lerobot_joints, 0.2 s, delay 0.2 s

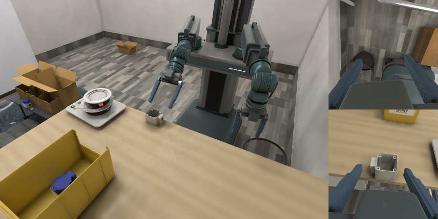R joints -18 12 6 -22 -35 26, 650 -32 808, 84 4 -54, 6 -100 1, 80. L joints 15 29 73 0 -90 0, 536 301 697, 0 0 -100, 26 -97 0, 80. Torso joints 447. Camera 1187 304 1262, -68 -40 -61, -50 86 -1
{"right_j1.pos": -17.6, "right_j2.pos": 12.5, "right_j3.pos": 6.0, "right_j4.pos": -21.7, "right_j5.pos": -35.2, "right_j6.pos": 25.6, "right_grip.pos": 100, "left_j1.pos": 15.1, "left_j2.pos": 29.2, "left_j3.pos": 72.6, "left_j4.pos": 0.2, "left_j5.pos": -89.8, "left_j6.pos": -0.1, "left_grip.pos": 100, "t1.pos": 446.6}

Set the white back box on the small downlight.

{"right_j1.pos": -16.0, "right_j2.pos": 37.3, "right_j3.pos": 30.9, "right_j4.pos": -15.2, "right_j5.pos": -42.6, "right_j6.pos": 19.8, "right_grip.pos": 100, "left_j1.pos": 15.1, "left_j2.pos": 29.2, "left_j3.pos": 72.6, "left_j4.pos": 0.2, "left_j5.pos": -89.8, "left_j6.pos": -0.1, "left_grip.pos": 100, "t1.pos": 446.6}
